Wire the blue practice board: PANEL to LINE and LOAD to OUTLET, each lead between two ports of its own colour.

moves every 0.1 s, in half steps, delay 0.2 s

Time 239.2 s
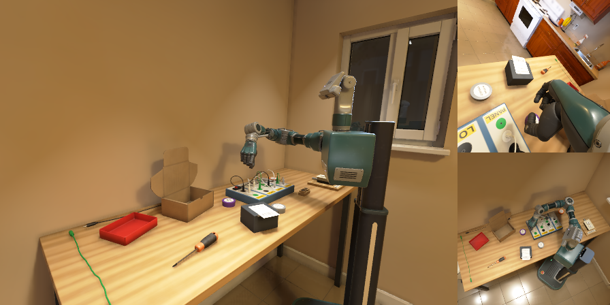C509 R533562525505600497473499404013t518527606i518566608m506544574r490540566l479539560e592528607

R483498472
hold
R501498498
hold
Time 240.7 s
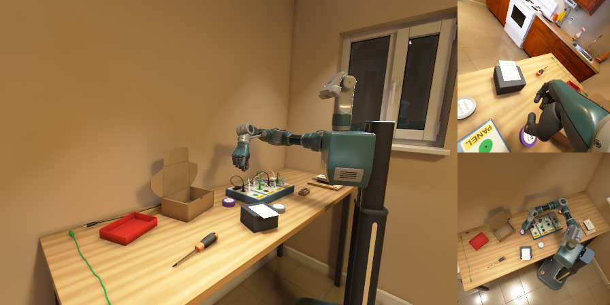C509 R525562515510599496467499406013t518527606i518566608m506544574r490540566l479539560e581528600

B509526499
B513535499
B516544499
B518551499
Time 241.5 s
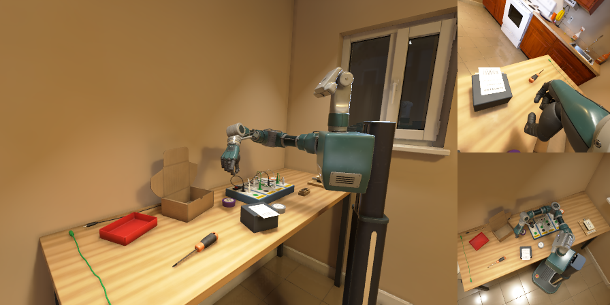C509 R510562494510599496467499406013t518527606i518566608m506544574r490540566l479539560e566528578

B525570498
B524570498
R503500500 B524568499
B523566499
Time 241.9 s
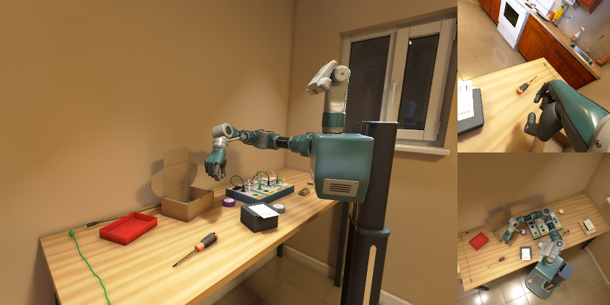C509 R493562471510599496466499406013t518527606i518566608m506544574r490540566l479539560e550528555

B521562499
B519556499
B517549499
B515542499
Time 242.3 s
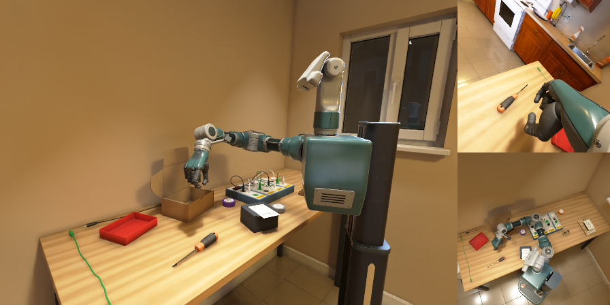C509 R477563448510599496466499406013t518527606i518566608m506544574r490540566l479539560e534528532

B512534499
B509525499
B505515499
B502506500
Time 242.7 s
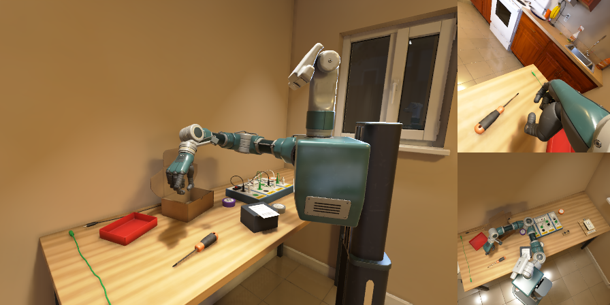C509 R466563433510599496466499406013t518527606i518566608m506544574r490540566l479539560e524528517

hold
hold
hold
hold
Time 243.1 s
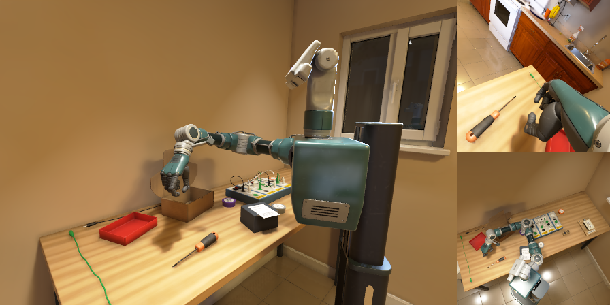C509 R464562429510599496466499406013t518527606i518566608m506544574r490540566l479539560e521528514

hold
hold
hold
R501502496
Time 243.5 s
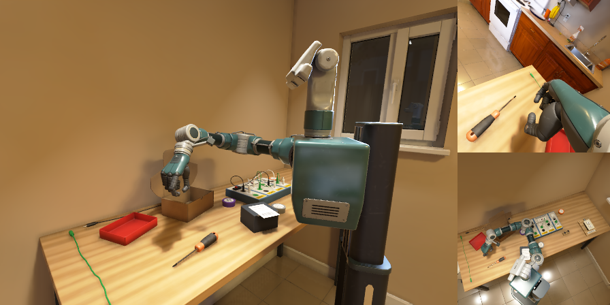C509 R464563430510599496466499406013t518527606i518566608m506544574r490540566l479539560e521528514

R493516482500506497500
R484534465498514493500
R475552446494520485500
R471560433490524480500
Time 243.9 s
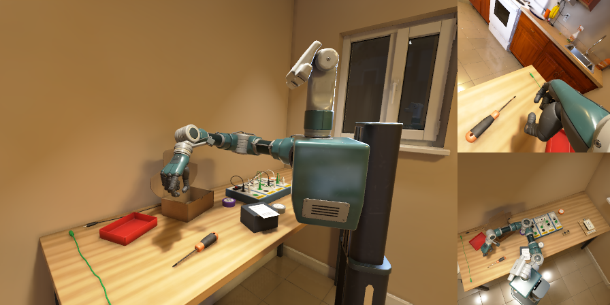C509 R464564429510599495464499407013t518527606i518566608m506544574r490540566l479539560e520529513

R475558424490524477500
R483550417487526478500e461528456
R485540411486526479500e464524455
R483532407484524481500e461524448
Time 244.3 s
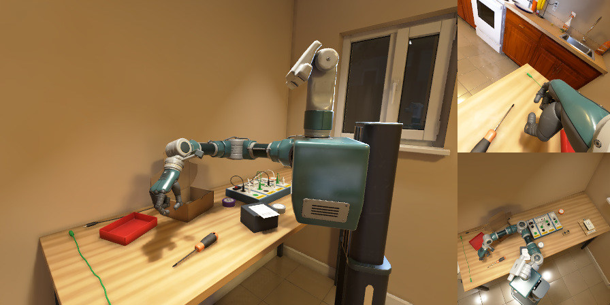C509 R458575416522597488451500413013t518527606i518566608m506544574r490540566l479539560e513535506

R472528404486522482500e459526439
R460528407486520485500e457528430
R449530412488516486500e459532422
R444532418488514489500e463534417
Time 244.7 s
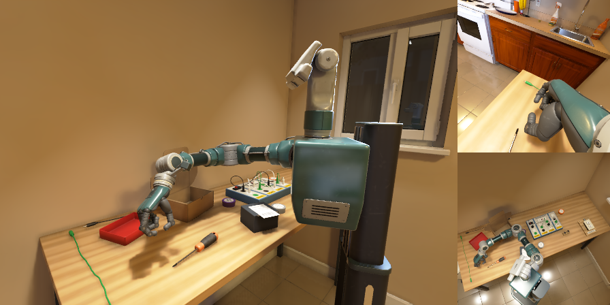C509 R455582398533591474437500423013t518527606i518566608m506544574r490540566l479539560e504539495

R441534423490510490500e467536410
R440540427492506494500e471538403
R445546436495502496500e478532406
R456548449
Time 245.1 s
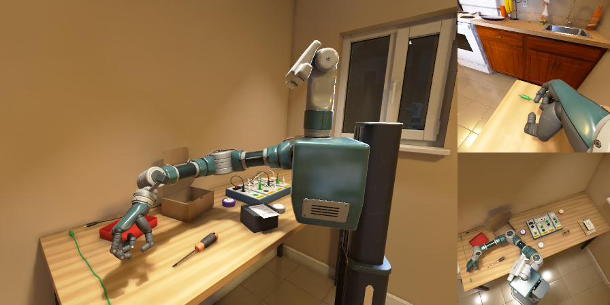C509 R444588380538585463430501429013t518527606i518566608m506544574r490540566l479539560e497546478

R471548466
R484542481
R494526491
hold
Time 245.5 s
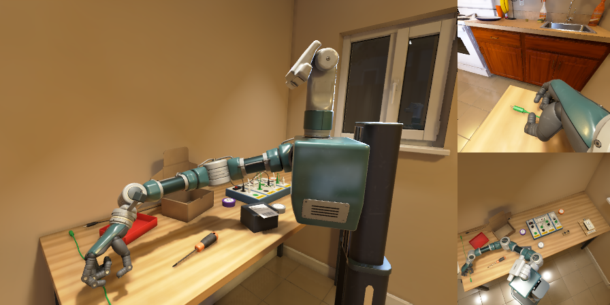C509 R434597370539583461429501429013t518527606i518566608m506544574r490540566l479539560e493551461

hold
hold
hold
hold
R503498502
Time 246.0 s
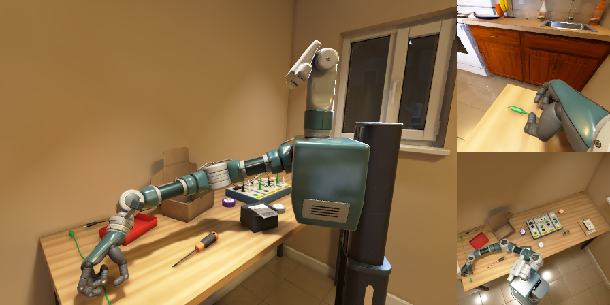C509 R433600369539584461429500430013t518527606i518566608m506544574r490540566l479539560e493553459

hold
hold
hold
R515508486500502500500
R529518472500504500500
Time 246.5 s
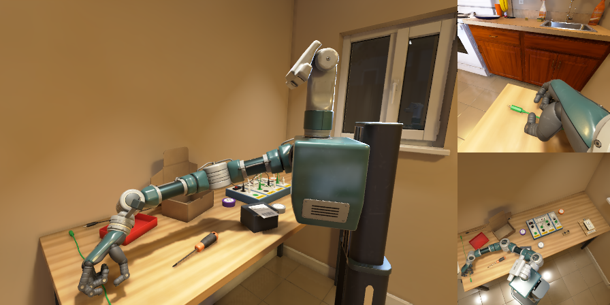C509 R433600369539584461429500430013t518527606i518566608m506544574r490540566l479539560e494553459

R539528464500504500500
R535532466500504500500
R525534476
R516530485500502500500t500503500i500497500
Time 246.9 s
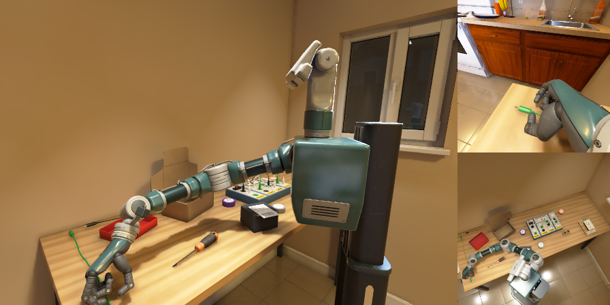C509 R439604364538584460427500431013t518527606i518566608m506544574r490540566l479539560e494555460

R508522493i500497499
R504516498t500508497i501492497m500500498r500501498l500501498
R503510500t500500499i500498500m500499500r500501500l500501500
Rt500505498i501494498m500500499r500500498l500500499
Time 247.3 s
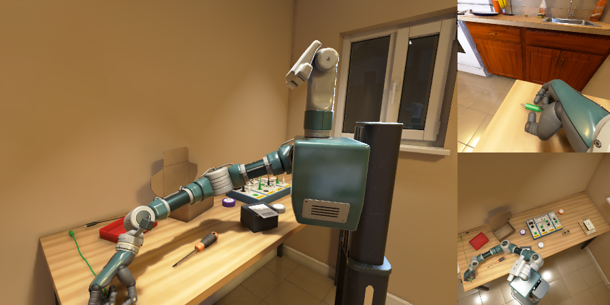C509 R441610361538583460427500432007t518531606i518563607m506544573r490540566l479539559e495559459

Rt500497502i499503502m500500502r500500501l500500501
hold
Rl500500502
Rt500499501i500500501r500500501
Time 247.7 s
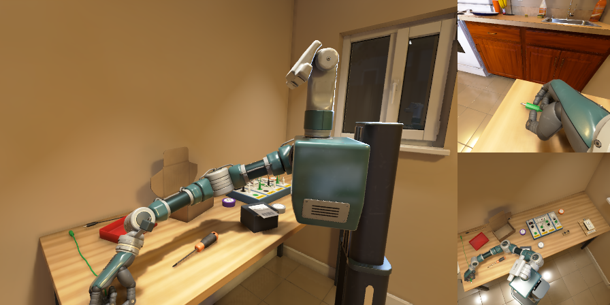C509 R441610361537584460427500432005t518532605i518561607m507544573r490540565l479539559e495559459

Rt500504500i501495500
Rl500500499
Rt500504500i501495500
Rt499500500i500499500
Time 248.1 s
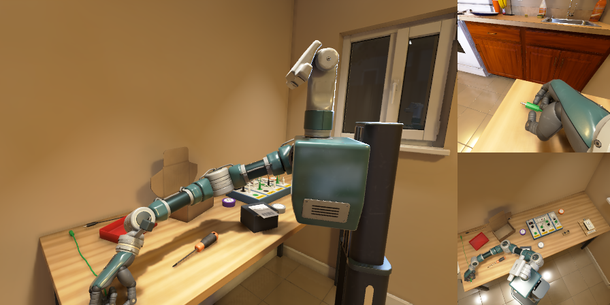C509 R441610361537584460427500432004t518532606i518560608m507544574r490540566l479539560e495559459

Rt500505497i501493496m500500499r500500498l500500499
Rt501512493i502487492m500500497r500500497l501500497
Rt502517490i503484489m500500497
Rt502516491i503485491m500500497r500500497
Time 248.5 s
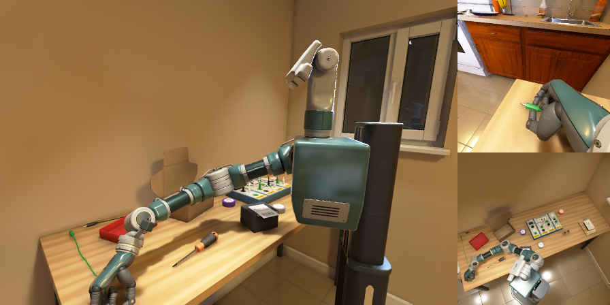C509 R441610361537584460427500432001t518534606i519557607m507544573r490540565l478539559e495559459

R503498500t502517491i503484491m500500497r500500497l501500498
R503490500m500500497l500500498e494488501
R503476500m500500497r500500497l500500498
R502458501t502513493i502488493m500500497r500500497l500500498
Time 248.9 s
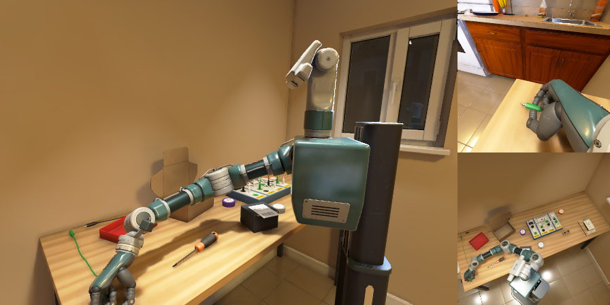C509 R441610361537584460427500432000t518535606i519556607m507544569r490540562l479539556e495559459

R501460498t501508496i501492496m500500497l500501498
R501478498t501507496i501493496m500500497r500501497l500501498
Rm500500497l500501498
Rt501508496m500501498
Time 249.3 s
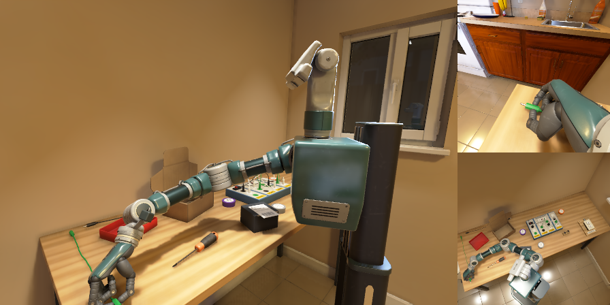C509 R441604361537584460427500432001t518535606i519556608m507544565r490540559l479540553e494555460

Rr499501499l500501499
R506494502
R518474506
R533450512r500502499
R554432518
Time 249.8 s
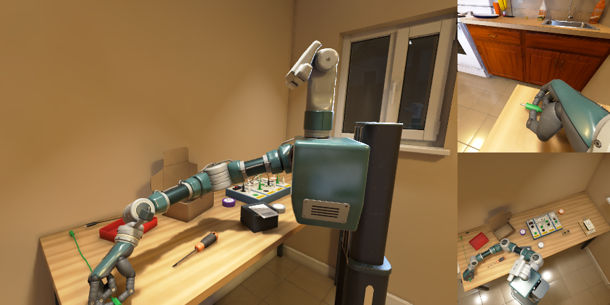C509 R441603361538584460427500432001t518534606i519557608m507545563r490541557l478541551e494554461

R570424527500498500500e505446569
R579422532500496500500t502510495i502491495
R581424536500492500500t502512494i502489494
R581428539500490500500t502514493i503488493
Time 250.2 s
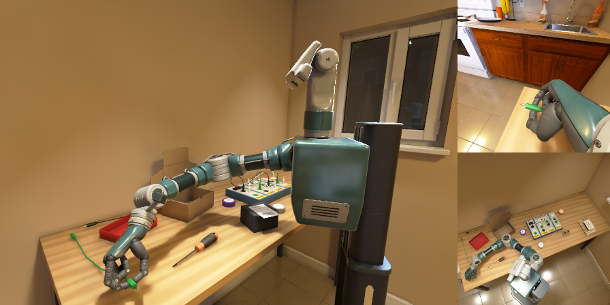C509 R451592365537584460427500432001t518534606i519557608m507545563r490543556l478541551e494546472

R579430545500488500500t502515492i503486492
R580432547500488500500t502517490i503485490e531466566
R579434552500488500500i504484490e535466566
R579436555500488500500e539468564
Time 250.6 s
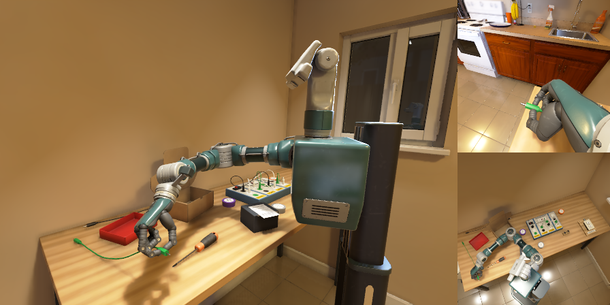C509 R467577373539584462431500428001t518535606i518556608m507545563r490543556l478541551e499537486

R578442559501488498500t502517490e543474562
R573442563500488497500e549480562
R571446569501488498500
R567448573502488501500
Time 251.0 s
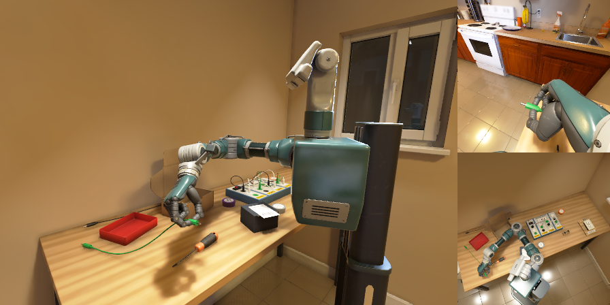C509 R482565385541584465436499423000t518535606i519556607m507545563r490543556l478541551e506530499

R568456576503488502500
R564456581505488506500
R561460586507488510500
R557464591511488516500e591478556
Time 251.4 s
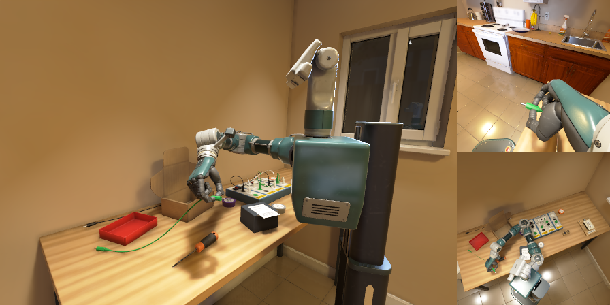C509 R496555400543584469442500419000t518535606i519556607m507545563r490543556l478541551e519527512

R555468594512488517500
R551470596513488520500
R548474599514490521500
R544476601514490521500
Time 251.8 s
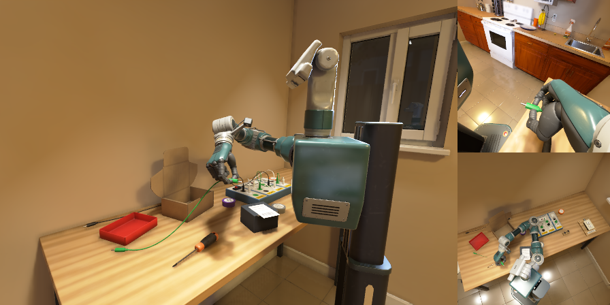C509 R508547419537590477448499415000t518535606i519556607m507545563r490543556l478541551e537523523

R543478602514488521500
R542482604513488522500
R539486607513488522500
R537490608513490522500
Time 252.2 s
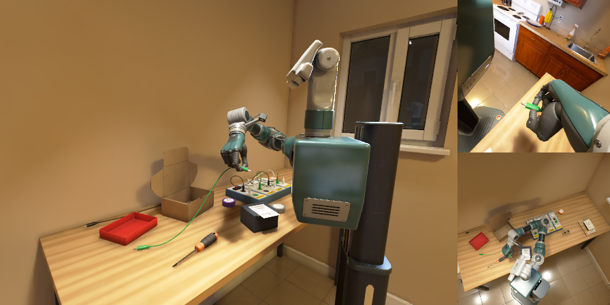C509 R516543440524596487454499411000t518535606i519556607m507545563r490543556l478541551e560523531

R535492606512488521500
R534496608512488524500
R534498608512488524500e628506469
R534502608511490526500e616510462
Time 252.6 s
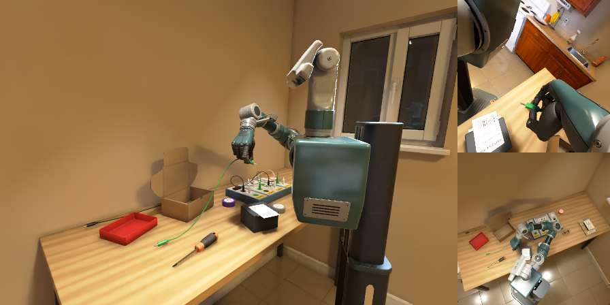C509 R523541462508600496460499408000t518535606i519556607m507545563r490543556l478541551e586525531

R531506608511490526500e604510458
R529510607511488528500e594510455
R529516607511488528500e584510455
R528524606512490531500e576514455
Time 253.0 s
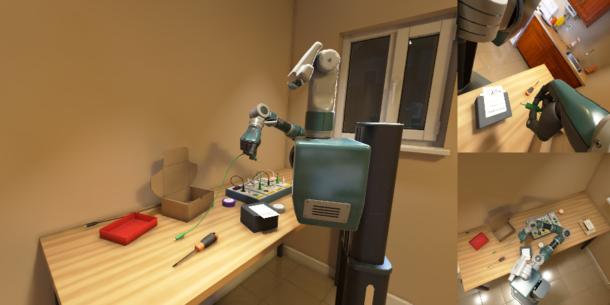C509 R529542484490599502467498406000t518535606i519556607m507545563r490543556l478541551e610526524

R526530605513494532500
R525536596512496534500
R523542590512498537500
R519550577511498538500
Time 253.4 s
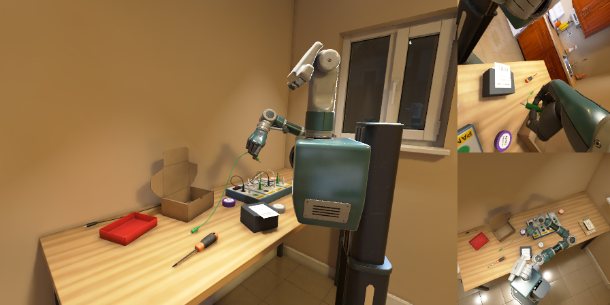C509 R533546507468595507474499404000t518535606i519556607m507545563r490543556l478541551e626529514

R518556566511500538500e537544458
R515558554511500538500
R512564547512500537500
R510576540511500536500
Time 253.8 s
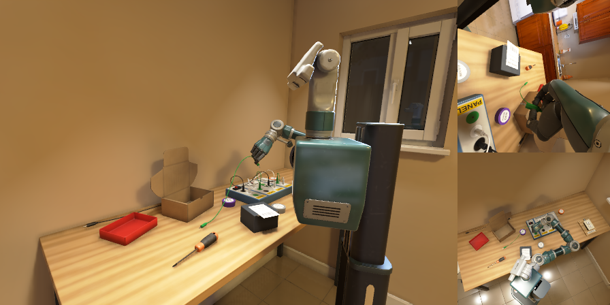C509 R537555523445582513475498403000t518535606i519556607m507545563r490543556l478541551e635535505

R508586533510500533500t502516491i503486491
R505590524507500520500t502514492i503487492
R502586514t502512494i502489494m500501499
R500574507t502514492i503488492
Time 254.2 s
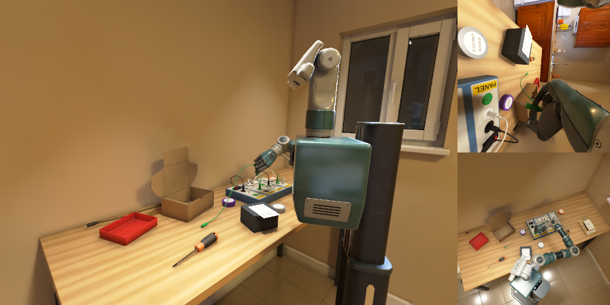C509 R538572533424563519475498403000t518535606i519556607m507545563r490543556l478541551e640548496

R499556502500500500500t502516491i503486491
R498530499t502514492i503487492
Rt501509495i501492495l500501499
Rt501507496i501493496
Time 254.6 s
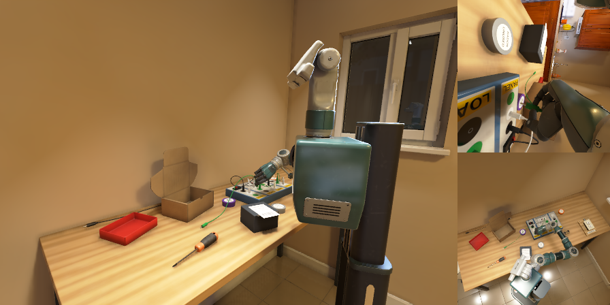C509 R538585535424562519475499403001t518535606i519556607m507546562r490543556l478541551e639550496

hold
hold
hold
hold
R497500498
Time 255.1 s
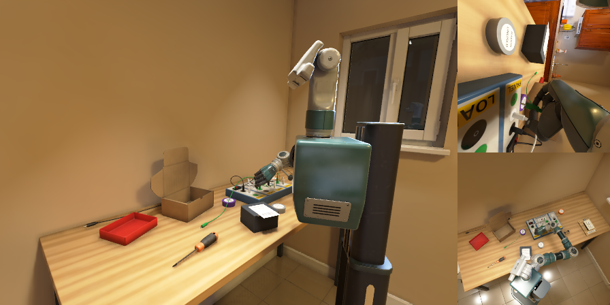C509 R538586535424562519475499403002t518535606i519557608m507546562r490543556l478542550e639550496

hold
R497498498
hold
hold
R500500497
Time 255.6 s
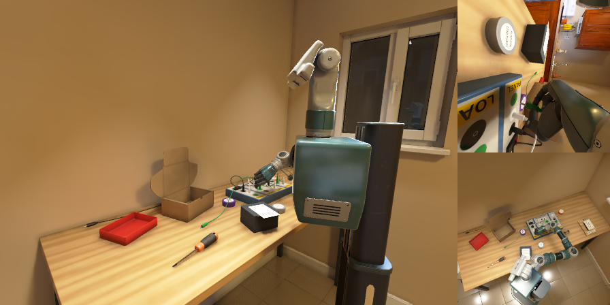C509 R538586535424562519475499403002t518535606i519557608m507546562r490543556l478542550e639550496

R498506496502500511500
R498510493502500521500
R497514490502500527500
R497514490501500526500
R498514493501500518500
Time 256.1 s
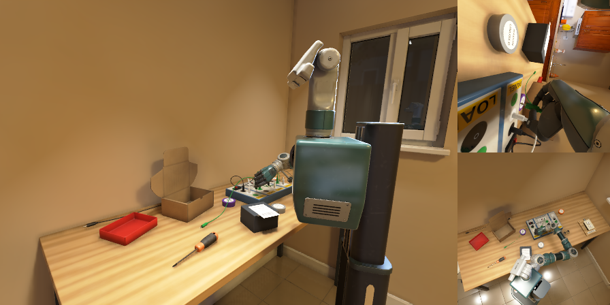C509 R537587535420556519475497403002t518535606i519557607m507546562r490543556l478542550e640554494

R499514494500500510500
R500514497
R500514497
R498514499
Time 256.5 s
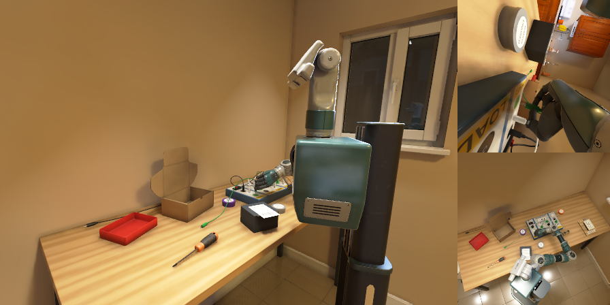C509 R537590533413544520475494403002t518535606i519557608m507546562r490543556l478542550e639561490

R498514499
R498510499500500500500
Rt502509496i502491496m500499501l501499501
Rt502511495i502489494
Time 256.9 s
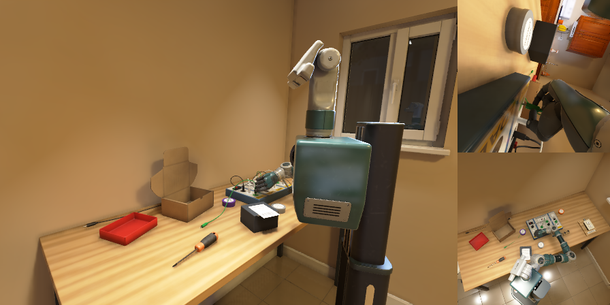C509 R537592533413544520475494403002t518535605i518557607m507546562r490543556l478542550e639562490

Rt502513494i502488493
Rt503515493i503486492
R500506500t504522487i503480486
R503506502501500498500t504524484i501477481
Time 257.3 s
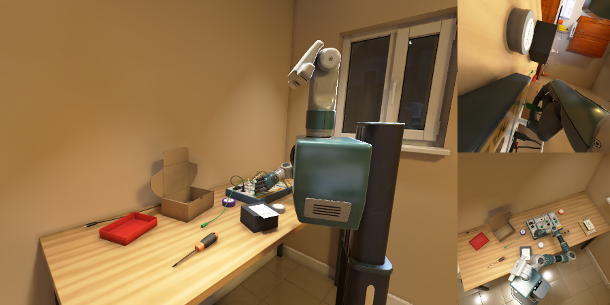C509 R537592533412544520475494403001t517535605i520557607m507545563r490543556l478542551e639562490

R503510500500500497500i504477483
R503514500501500496500
R502518501t506525483i506476482
R502522501500500497500
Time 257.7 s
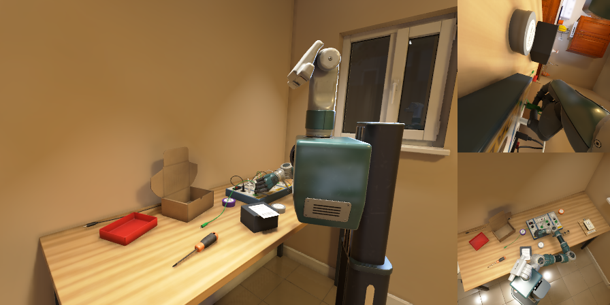C509 R537593533413545520475494403000t516536606i519557608m507545563r490543556l478542551e639562490

R502522501
hold
Rt505524483i506475481
hold
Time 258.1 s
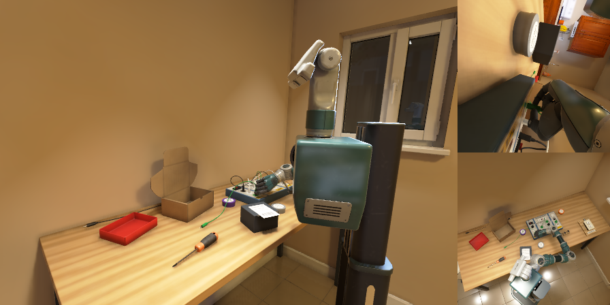C509 R538595534413545519475494403000t516537605i518557608m507545563r490543556l478542551e639562490

hold
R500504500
R498498499
R498494499
R498492499
R498494499
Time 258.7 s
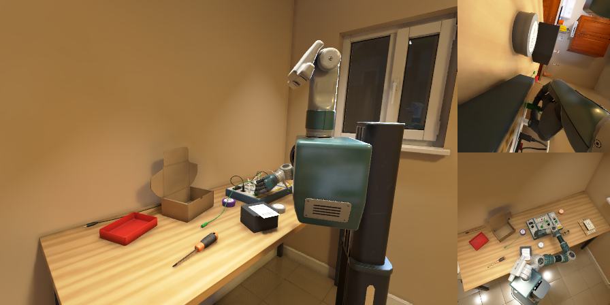C509 R538595534413546519475494403000t516537606i518557608m507545563r490543556l478542551e639562490

R498498499
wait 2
Rt502514492i503486492
Rt499500500i500499500
Rt500499500i500501500
Rt500498500i500501500
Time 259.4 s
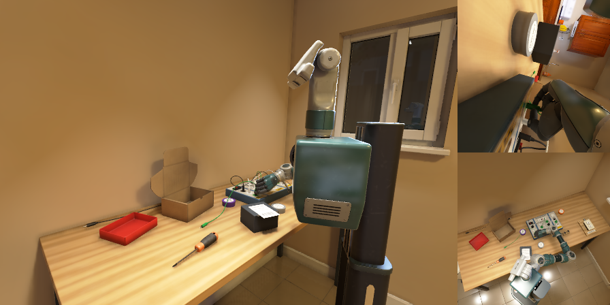C509 R538594534413546520475494403000t516536606i518557608m507545563r490543556l478542551e639562490

Rt500498499i500501499
Rt500497500i500501499
Rt500496500i500503499
Rt500499500
R506488495t500496500i499506500m500499504r500499502l500499502
